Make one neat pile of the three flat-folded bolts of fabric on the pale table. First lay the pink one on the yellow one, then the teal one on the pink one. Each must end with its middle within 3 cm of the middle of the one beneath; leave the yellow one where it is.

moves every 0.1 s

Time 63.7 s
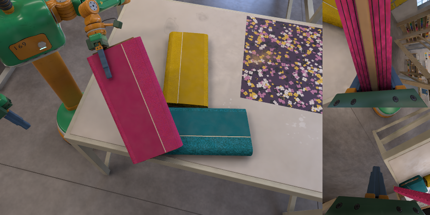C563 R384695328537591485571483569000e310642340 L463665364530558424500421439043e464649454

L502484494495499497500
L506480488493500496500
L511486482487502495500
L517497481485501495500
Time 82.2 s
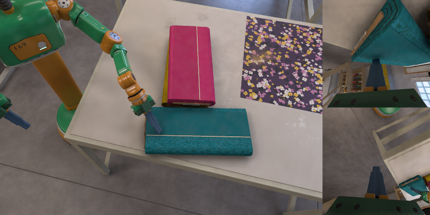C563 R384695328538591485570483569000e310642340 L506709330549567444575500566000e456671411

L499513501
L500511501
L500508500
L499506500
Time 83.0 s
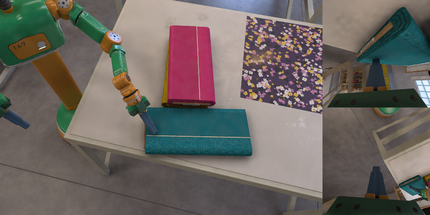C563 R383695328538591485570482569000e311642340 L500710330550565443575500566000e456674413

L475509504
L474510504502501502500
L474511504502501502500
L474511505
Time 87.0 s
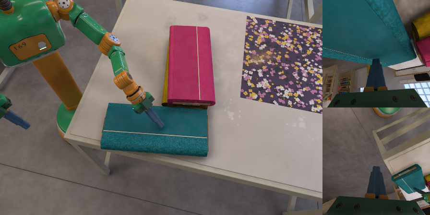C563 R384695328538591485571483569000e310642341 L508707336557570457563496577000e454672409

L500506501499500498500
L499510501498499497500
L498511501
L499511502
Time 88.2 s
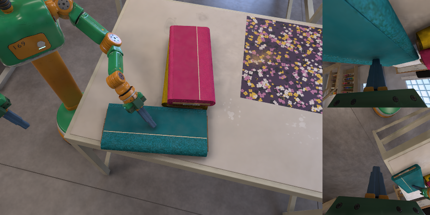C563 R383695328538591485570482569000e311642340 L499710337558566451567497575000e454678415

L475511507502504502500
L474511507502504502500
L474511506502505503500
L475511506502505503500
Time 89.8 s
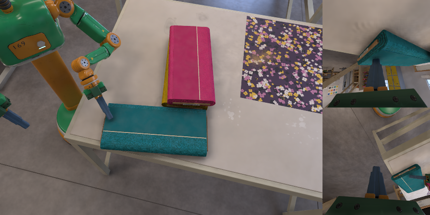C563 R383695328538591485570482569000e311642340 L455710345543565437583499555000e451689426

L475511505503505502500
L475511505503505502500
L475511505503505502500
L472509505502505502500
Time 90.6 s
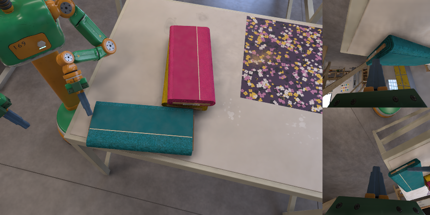C563 R383695328538591485571483569000e311642340 L434711349535565432589499545000e445694424

L483509503
L493509502503502501500
L499509500
hold
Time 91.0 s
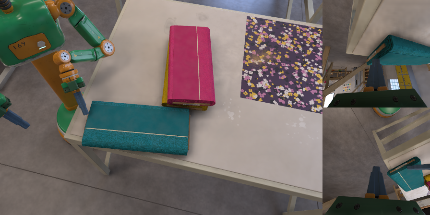C563 R383695328538591485570482569000e311642340 L431711349534565431590499543000e443695423

R504501499 L501507500503501502500
R517504494500501498500 L504498500503503504500
R531506489499501496500 L507488501504505506500
R538507488499501495500 L512485505504507508500
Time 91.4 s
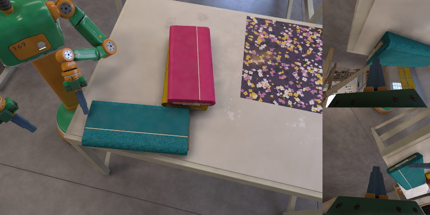C563 R390696326540590484571481568000e316642338 L432709349528568432592502540000e445693423

R538506489499502494500 L513489510504509509500
R537505489499502493500 L513495514504510511500
R537505488498502493500 L512500515505511512500
R538506487498501494500 L513502515505512512500
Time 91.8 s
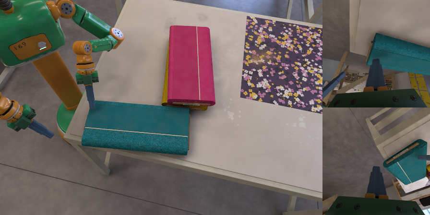C563 R408699320547587482570475567000e327644335 L438706354503575434595517525000e454688432

R538507486499501494500 L514502515505512512500
R538507486499502494500 L514502515505512513500
R537506487498502493500 L514502515506511513500
R537506487498502493500 L514501515506511513500
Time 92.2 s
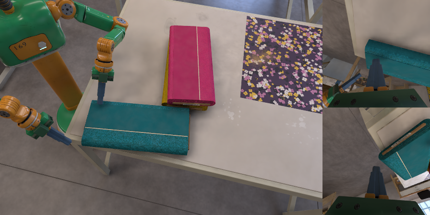C563 R424702315553583481570471566000e340647334 L445706361478578441594534510000e458681442

R537506487499502493500 L513500516505511512500
R537506486499502494500 L513500516505512512500
R537505486498502494500 L513501516505512512500
R537505486498502493500 L513501516506512512500
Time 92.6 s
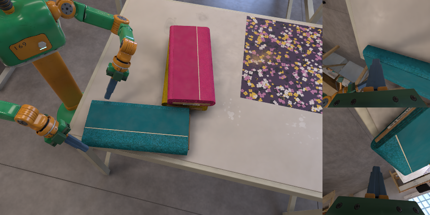C563 R440705309558579479569466564000e355652338 L451706367453574452586551496000e460678442

R534505487498501493500 L512500515505511511500
R521503492 L506500510504507507500
R507501497499501498500
hold
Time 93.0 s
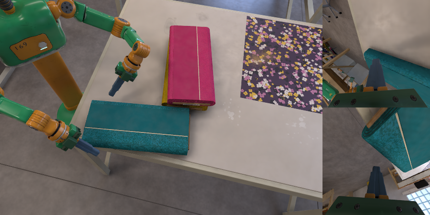C563 R448706306561576479568463564000e365657343 L453705370442570459580560490000e461677437

L497500501500500499500
L499500501
hold
hold
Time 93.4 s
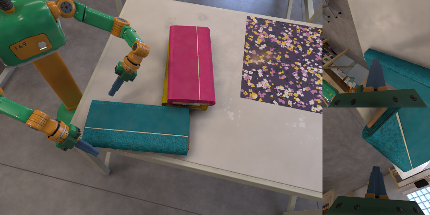C563 R448706306562576478568463564000e366657343 L453705370443571458580559490000e461677437

hold
R497499502 L497500500
R496499502 L497500500
hold
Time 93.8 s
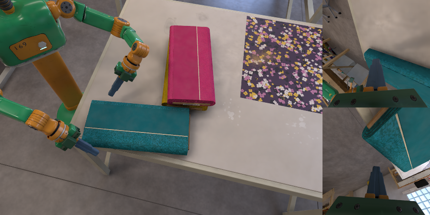C563 R448706306562575478568463564000e365656343 L453706370443571459580559490000e461677437

hold
hold
R499515503 L496514499
R500529505 L494528498499499500500
R501531506 L495531496
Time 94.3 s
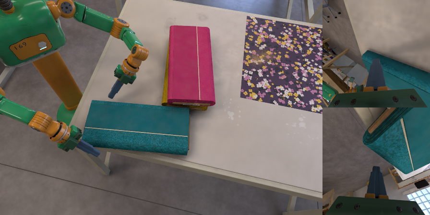C563 R448712307562575478568463564000e366660344 L452711370443570458580559491000e460679438

R500524508 L497525495
R498514509 L498514494
R498504510 L498505493
R498500509 L498500492
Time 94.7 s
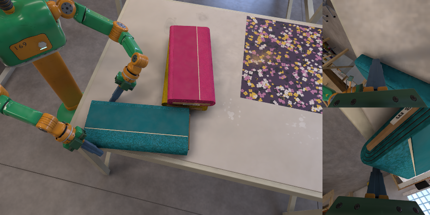C563 R449719309562575478568463564000e366663345 L451718367443570458580560491000e458682436

R498500508 L498499492
L498498493499499499500
hold
L498499496
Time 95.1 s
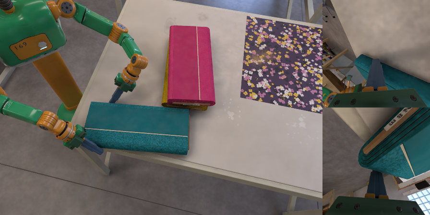C563 R448719311562575477568464564000e365663344 L451718366443571459580559491000e458681434

R499499505
hold
hold
R499499506 L498499496
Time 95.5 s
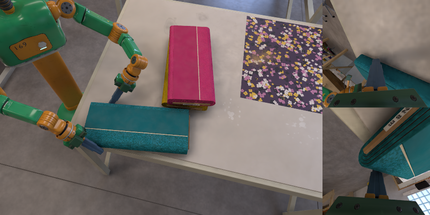C563 R448719311562575478568463564000e365663344 L451718365443571458580559491000e458682434

R498499507 L497499494
R494499507 L493498495499500500500
R488499507 L487498496500500500500
R480498507e481491488 L478499498500501501500
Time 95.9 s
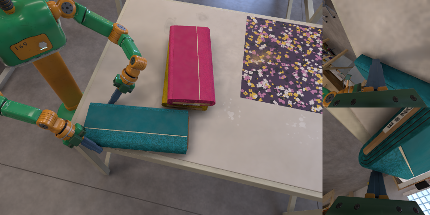C563 R448719312562575477568464564000e362662342 L450718365443571459580559491000e458682433

R472498507 L471499500500502502500
R465499507501499500500 L465498501501502502500
R461500507 L461498502502502502500
R459500507501499500500 L458498503502503502500
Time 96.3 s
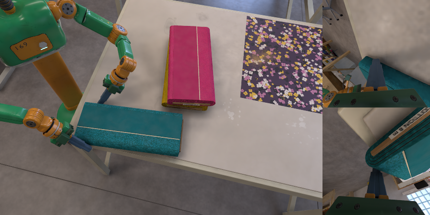C563 R435719314562575478567463564000e349658336 L437718365441572463579561491000e456685435

R458501507 L458498503502504503500
R458501507501499501500 L458498503502504503500
R457502508502499501500 L457498503502503503500
R459501512 L458498507502503503500
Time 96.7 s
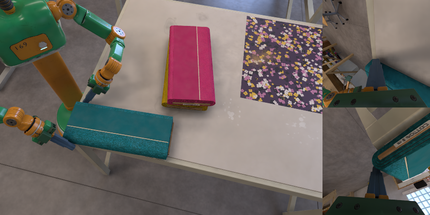C563 R418719315563575479567462564000e332656334 L421718366437571469577563489000e454688435

R461501515501499501500 L460498512502503503500
R464501518501498501500 L463498514502503503500
R467501517 L466498514502503503500
R472501515 L472499512502503503500
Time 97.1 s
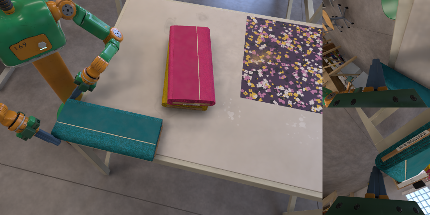C563 R404718320563575480566462565000e318656337 L406718372434570474574566488000e451691436

R478501512 L478499508501502502500
R488501507 L486499504
R495502504
hold
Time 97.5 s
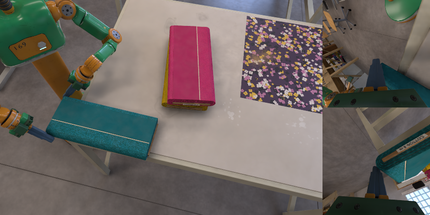C563 R398718323563575480566462565000e312656339 L400718373433570476573567488000e450692436

R499502502
R498501500 L500499503
R492499491 L502496514
R486498483500500499520 L508492525500499501520
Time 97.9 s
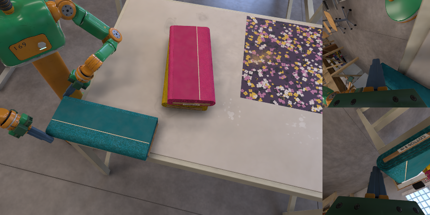C563 R397719321563576481566462565000e312656339 L401718375432570476573567488000e450691438

R485503484501503494500 L521485523498495505500
R487511489502506489537 L532480515495490510540
R488514493503507487500 L533480508493487512500
R487513494503506486520 L528482504493486512521e496485535
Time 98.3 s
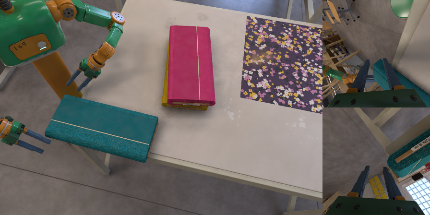C563 R392721316570569479564453560040e306658342 L410711382429562465568573491040e454683455

R487512495504506486500 L520486502494486512500e489494528
R487512496504506487520 L514489500494486512520
R487510498505506487500 L511492500493486511500
R488508499505506486500 L509494500494485511500
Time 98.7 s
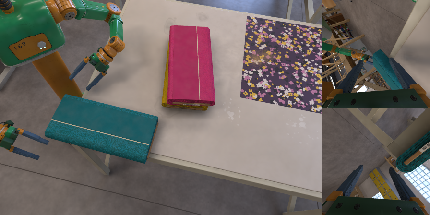C563 R386727314581553477557435550080e302662345 L419705383430543443555584496080e447683466

R489506501506505486500 L508497501495485511500
R489504504507504487500 L508498501495484511500
R491501507507504487500 L509498502495484510500
R493498510508504487500 L509498503496484510500
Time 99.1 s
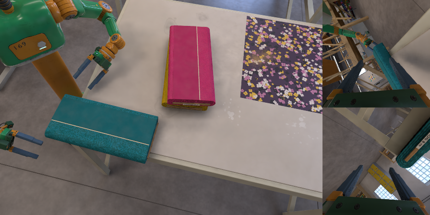C563 R382729315589538476545420540080e302665346 L423704383440527425541591500080e435686474

R496494515509502488500 L510499503496484510500
R498491519509501488500 L512499504496484510500
R501488525509501488500 L513499505496484510500
R505486530510501488500 L514498505497483510500
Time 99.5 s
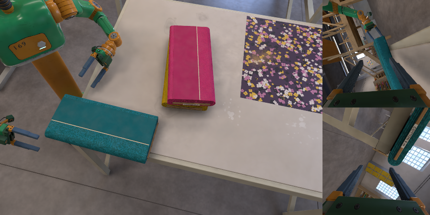C563 R380725323594526477531409527080e300667348 L428704385456514411527596502080e422688477

R509484534510500488500 L514498506497483510500
R511483537510500488500 L515499507497484510500
R514485540510501487500 L517499508497484510500
R516487542510501487500 L518499508497483510500
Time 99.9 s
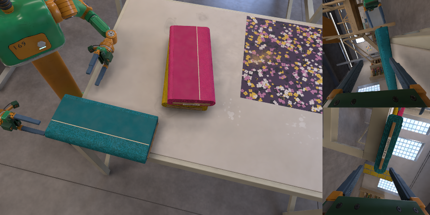C563 R384719338597512478515402512080e299669350 L434703388478505403512599502080e410688479

R516491541510502487500 L518499509497483510500
R515493537509502488500 L518499509498484509500
R510496524505501493500 L512499506499490505500
R504499510502500497500
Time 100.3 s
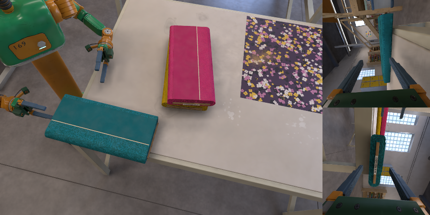C563 R389716352597501476501400500080e303677351 L440703392498501400501600501080e401687478

hold
R501500501500499500500
hold
hold
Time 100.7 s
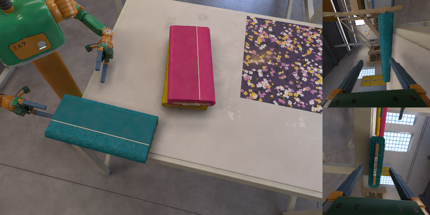C563 R390716353597500476500400500080e303678351 L441703392499500400500600500080e401687478

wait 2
R501501500 L501500500
R502501499
R502501500 L501500499
hold
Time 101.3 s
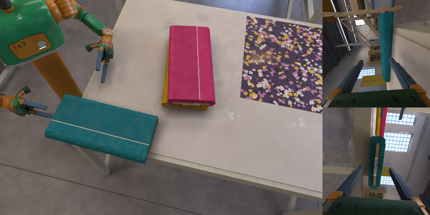C563 R391716353597500476500400500080e304678351 L441702392499500400500600500080e401688478

hold
hold
R511501495
R522501491
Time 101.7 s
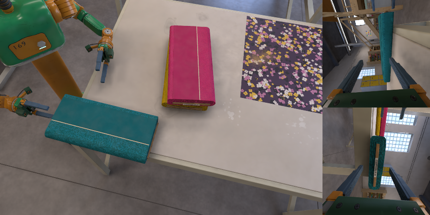C563 R394717351597500476500400500080e304679351 L441702392499500400500600500080e401688478

R526500490
R524500492500501500496
R523500494
R522500494 L500500501
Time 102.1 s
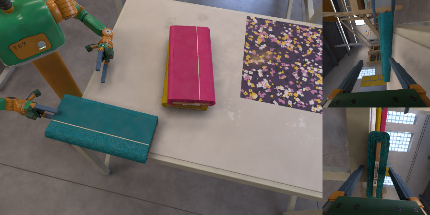C563 R404717348597499475499400500076e311682349 L441702391499500400500600500080e401688478

R514500496500500501500
hold
hold
R499500500500500500460
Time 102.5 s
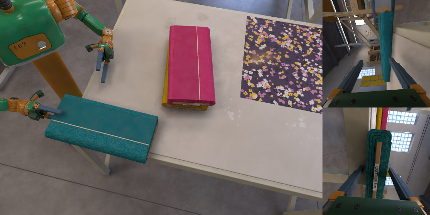C563 R406716348597500475500400500066e313683349 L441702392499500400500600500080e401688478

R500500500500500500460
R500500501500500500460
R500500501500500500490
R498499501500500500490
